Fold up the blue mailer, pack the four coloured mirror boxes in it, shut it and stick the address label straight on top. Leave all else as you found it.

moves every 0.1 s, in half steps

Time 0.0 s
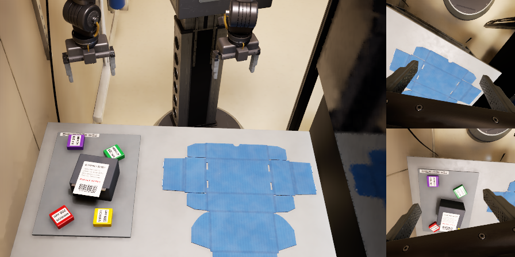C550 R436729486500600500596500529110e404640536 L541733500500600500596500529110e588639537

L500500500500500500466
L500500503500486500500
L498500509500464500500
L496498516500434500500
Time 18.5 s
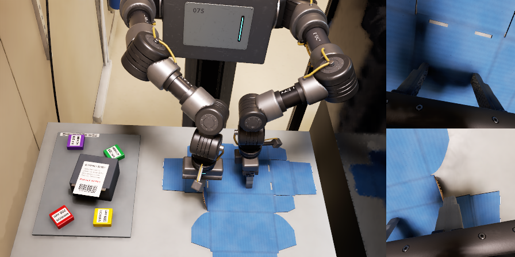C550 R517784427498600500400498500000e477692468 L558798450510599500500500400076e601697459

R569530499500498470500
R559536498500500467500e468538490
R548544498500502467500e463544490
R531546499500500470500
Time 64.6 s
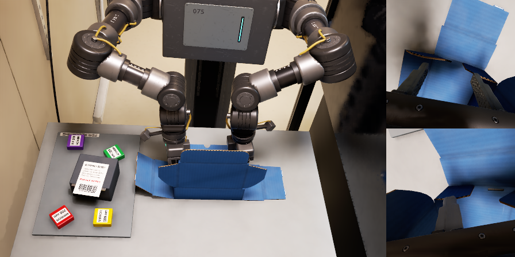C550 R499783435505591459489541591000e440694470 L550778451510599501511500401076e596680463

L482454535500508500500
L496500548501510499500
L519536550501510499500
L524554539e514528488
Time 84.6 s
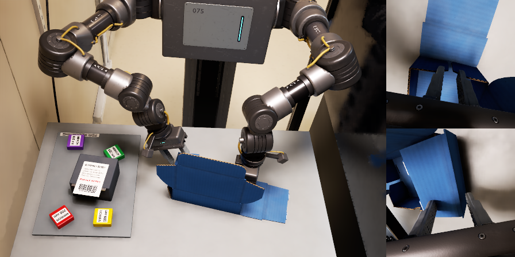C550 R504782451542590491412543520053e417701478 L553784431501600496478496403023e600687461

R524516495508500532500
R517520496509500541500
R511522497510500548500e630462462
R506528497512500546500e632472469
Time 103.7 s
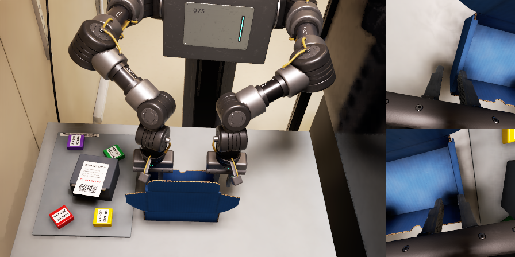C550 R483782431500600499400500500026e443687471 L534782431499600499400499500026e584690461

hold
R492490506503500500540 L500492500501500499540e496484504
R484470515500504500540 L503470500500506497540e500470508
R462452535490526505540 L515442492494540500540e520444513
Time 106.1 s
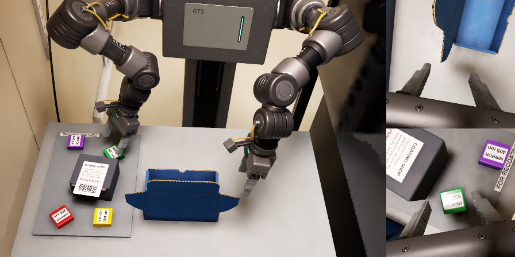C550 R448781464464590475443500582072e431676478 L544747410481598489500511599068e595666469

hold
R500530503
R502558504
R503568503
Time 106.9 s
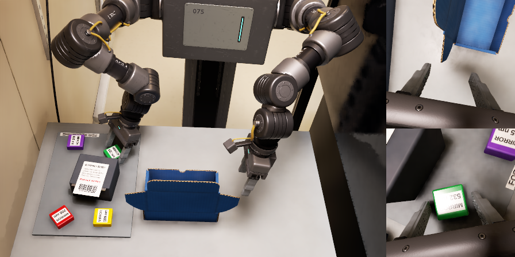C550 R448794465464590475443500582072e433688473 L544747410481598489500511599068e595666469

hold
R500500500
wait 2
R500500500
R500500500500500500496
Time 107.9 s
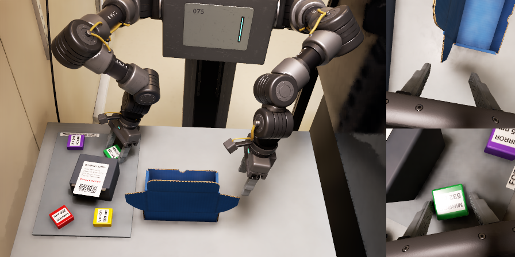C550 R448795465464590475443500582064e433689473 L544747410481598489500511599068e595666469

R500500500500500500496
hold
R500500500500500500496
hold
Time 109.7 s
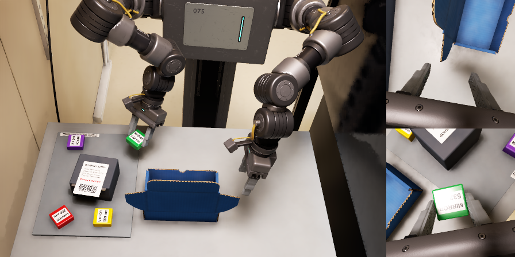C550 R468773464471590467424499565051e449669477 L544747410481598489500511599068e595666469

R610490430499456499500e548504490
R606498421499456499500e539516487
R600508413499456499500e532528483
R594514407499456499500e525534482
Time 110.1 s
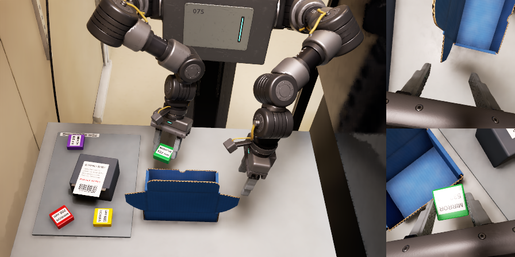C550 R493772448483590460407499537051e458671474 L544747410481598489500511599068e595666469

R584522400499456499500e523540481
R579530396499456499500
R570544398499460499500
R561556404499468499500
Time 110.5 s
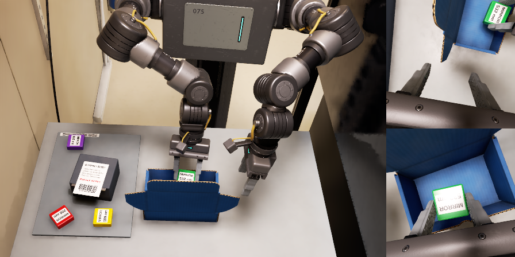C550 R509778428495590457400499509051e463680470 L544747410481598489500511599068e595666469

R541562429499480499500
R524560457
R508556483
R500552494
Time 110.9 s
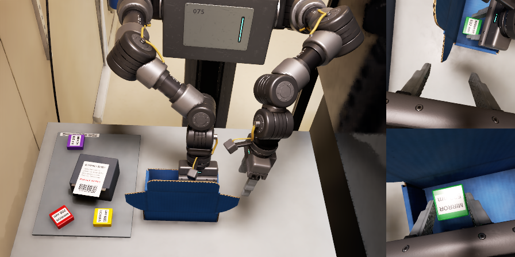C550 R515790418500590457400500500051e468692467 L544747410481598489500511599068e595666469

R497542500e494544492
R497530500e490538493
R497516500e493522496
hold
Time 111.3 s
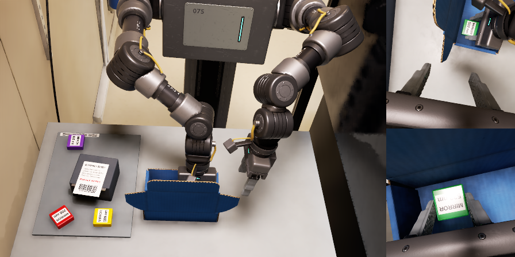C550 R515796418500590457400500500051e467699466 L544747410481598489500511599068e595666469

hold
hold
hold
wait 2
R500500503
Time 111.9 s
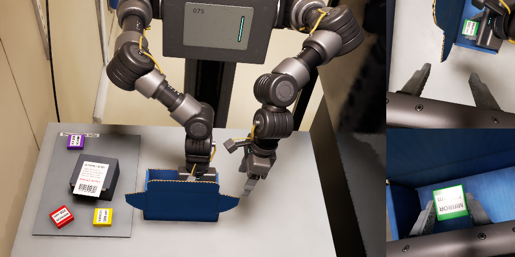C550 R515796418500590457400500500051e467699466 L544747410481598489500511599068e595666469

hold
hold
hold
R500500500500500500517
hold
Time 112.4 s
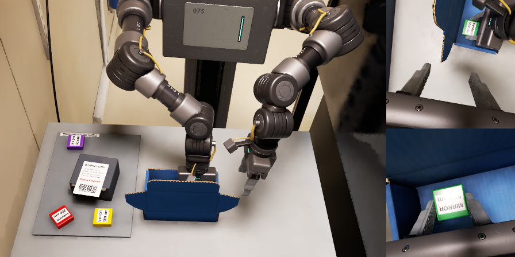C550 R515796418500590457400500500052e467699466 L544747410481598489500511599068e595666469

hold
hold
R499494501
R496474502
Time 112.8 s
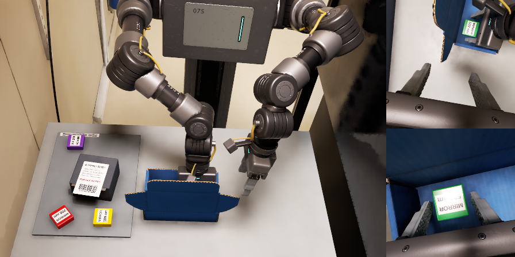C550 R515796418500590457400500500068e467699466 L544747410481598489500511599068e595666469

R490446502500502500500
R469414507500508500500
R447398513501516499500
R414400516504524498500e434422524
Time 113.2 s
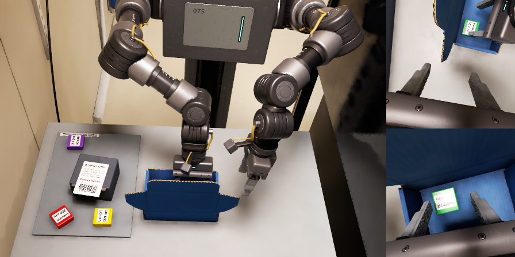C550 R511784419499590456400500503068e461688468 L544747410481598490500511599068e595666469

R395418517504530498500e426434527
R377438512504534498500e419448529
R370454508504536498500
R366468501506536500500
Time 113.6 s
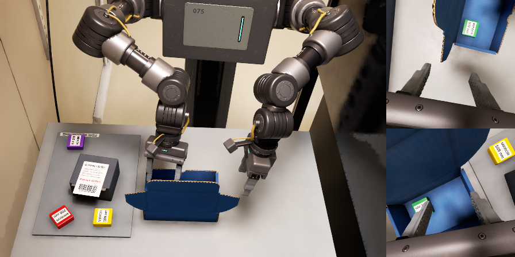C550 R487768422490591460404501527068e445677474 L544747410481598489500511599068e595666469

R364478494506536500500
R362488487504536498500
R363494483504534498500
R365502479504534498500e441508522
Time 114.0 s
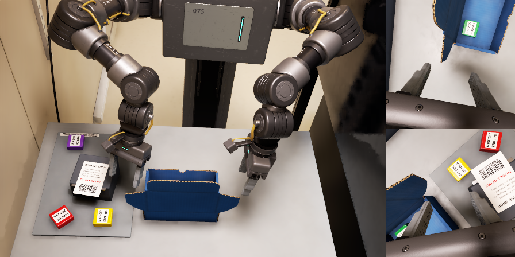C550 R460765420482592466413501549068e429677479 L544747410481598489500511599068e595666469

R367508473504534498500e455512516
R368516466504534498500
R371526460503534500500
R378542455503530500500
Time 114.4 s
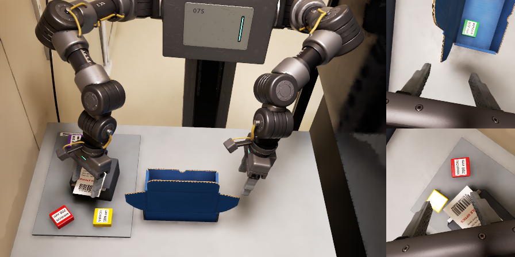C550 R437767415477594473425501566068e421681481 L544747410481598489500511599068e595666469

R394556456503522500500
R425564466501512501500e498564485
R458560480e497556489
R486538492
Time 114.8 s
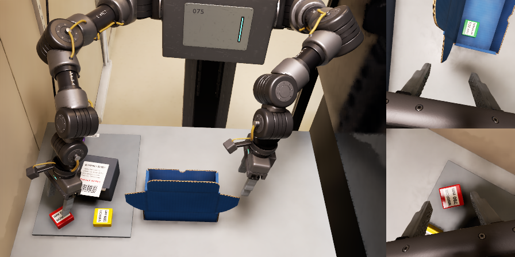C550 R418778407474594479434499575068e421693478 L544747410481598489500511599068e595666469

hold
R503500500
hold
hold
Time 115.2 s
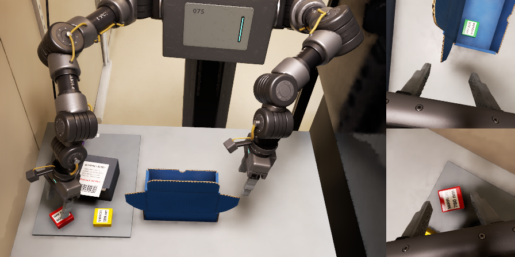C550 R417781407474594478434499575068e421694477 L544747410481598489500511599068e595666469

hold
R503532500499502499500
R507560501
R506570500
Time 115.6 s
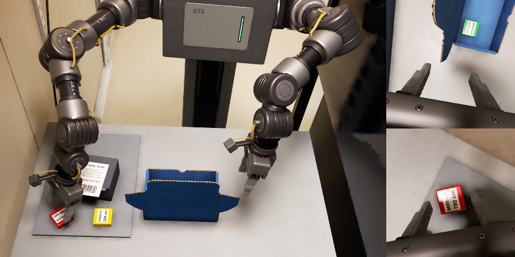C550 R418788407474594478435500576068e421698477 L544747410481598489500511599068e595666469

R501552499
R500534500
R501518501
hold
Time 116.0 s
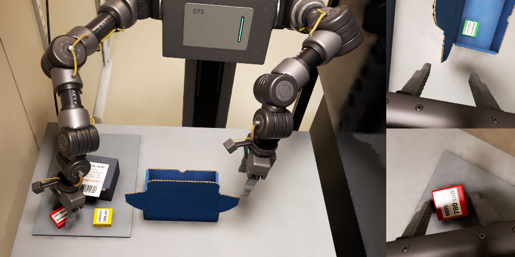C550 R418795407474594478435500576068e421703476 L544747410481598489500511599068e595666469

hold
hold
R500500500500500500496
hold
R500498500500500500496
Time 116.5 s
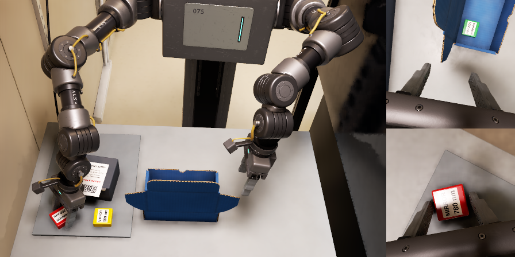C550 R418795406474594478435500576063e422703476 L544747410481598489500511599068e595666469

R500500500500500500496
hold
R501500501500500500496
hold
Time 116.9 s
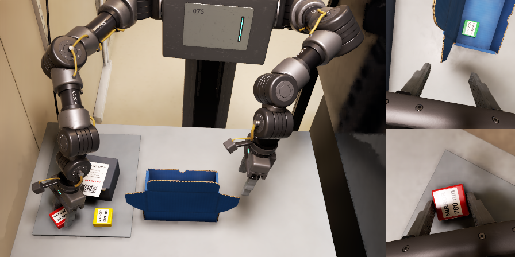C550 R418795407474594478435500576056e422704475 L544747410481598489500511599068e595666469

R500498500500500500496
hold
R500500500500500500496
hold
R500500500500500500496
R500496500
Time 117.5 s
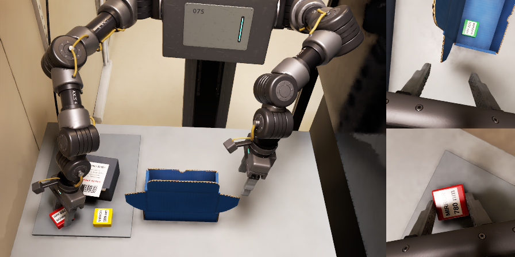C550 R418795406474594478435500576051e422703475 L544747410481598489500511599068e595666469

R501474501
R504444504
R515406511500492500500
R528382520500484500500
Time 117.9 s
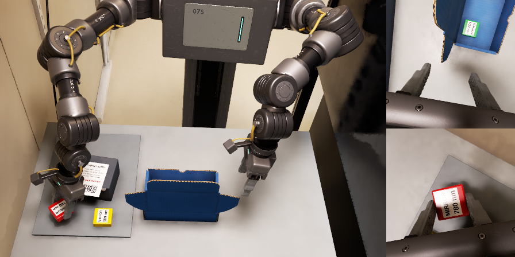C550 R419782407475594477432500574051e420697477 L544747410481598490500511599068e595666469

R549376529500474500500e480410533
R568388538500470500500e487414534
R589406542500466500500e498424528
R604424541503466500500
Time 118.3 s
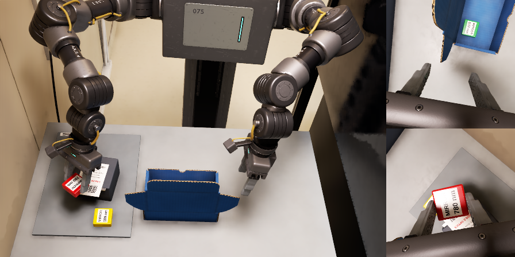C550 R431763414479594472420501560051e417680484 L544747410481598490500511599068e595666469

R618444538503464500500
R629462534503464500500
R636484527500466500500
R638500519500466500500
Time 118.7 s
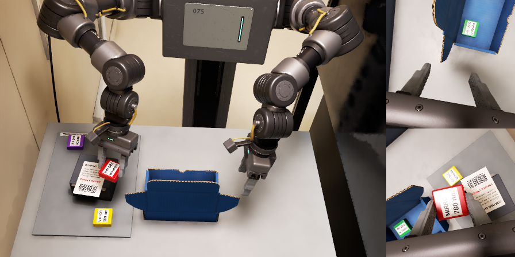C550 R459754421487594468407500537051e423673483 L544747410481598489500511599068e595666469

R635522507501466499500e569502466
R632540499501464499500e575514463
R618566490500464500500
R604586485499466499500
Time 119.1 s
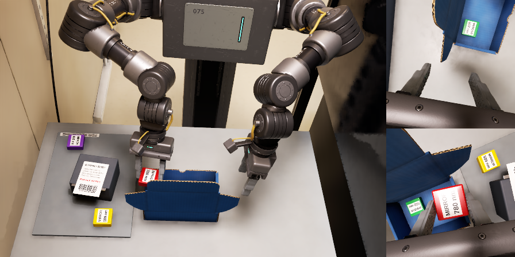C550 R484764420495594466401500514051e438676476 L544747410481598489500511599068e595666469

R579606483499472499500
R555616485499478499500
R529606489500486500500
R513584495
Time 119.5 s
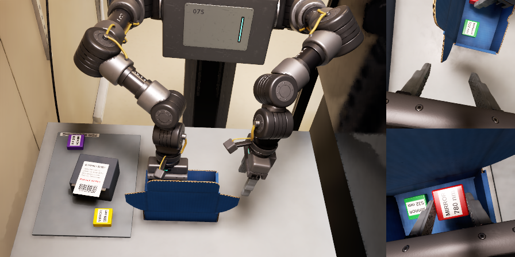C550 R494785417500594466400500500051e446691469 L544747410481598489500511599068e595666469

R501564499e505540491
R500552500499500499500e503530494
R499540501
R500528500
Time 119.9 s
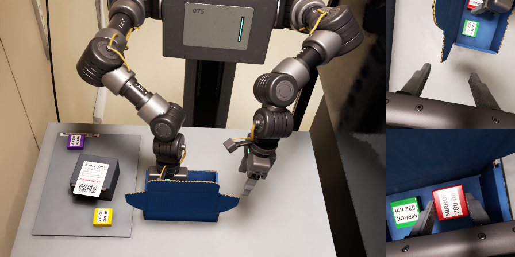C550 R494794417500594466400500500051e448698467 L544747410481598489500511599068e595666469

R500516500
hold
hold
hold
R499500501500500500517
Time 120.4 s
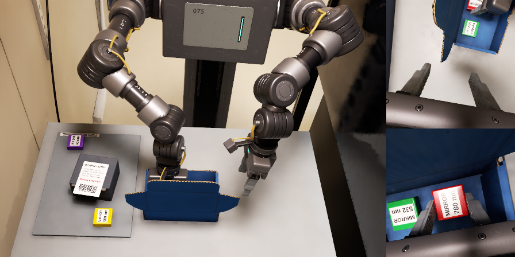C550 R494796417500594466400500500051e448699467 L544747410481598489500511599068e595666469

hold
R500500500
hold
R500486500
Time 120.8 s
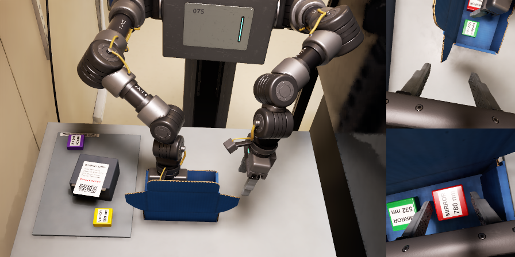C550 R494796417500594466400500500068e448699467 L544747410481598489500511599068e595666469

R499462501
R493426505500504500500
R486396512499512501500
R475378521499524501500
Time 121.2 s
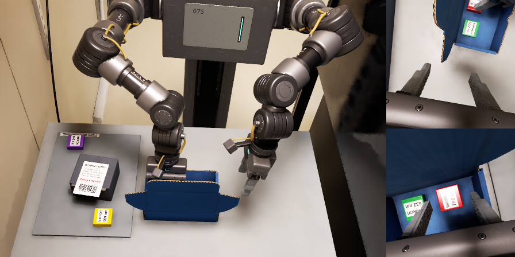C550 R492784418499594465400500504068e446691469 L544747410481598490500511599068e595666469

R464376530499538501500e487412529
R448386539499548501500e487408534
R433398549499552504500e485404543
R417412560499552504500e479402552
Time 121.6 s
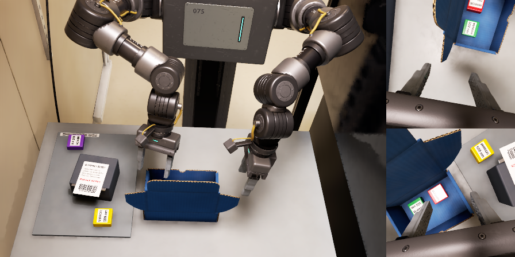C550 R483761425488593466405500532068e442673476 L544747410481598490500511599068e595666469

R409428569499552504500e470412556
R402444573500552503500e464424559
R396460578500552503500e460438558
R391472579499552504500e448456553
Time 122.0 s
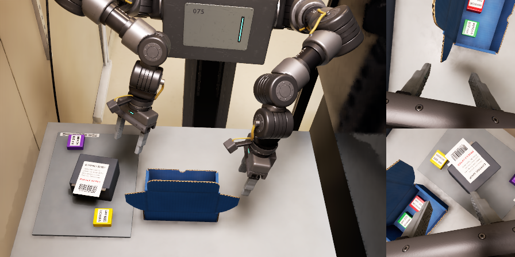C550 R462748441474592471424499565068e435658487 L544747410481598490500511599068e595666469

R391486579499552504500e447468549
R390500581500552503500e450474549
R391512582499552501500e448484545
R393524581497554503500
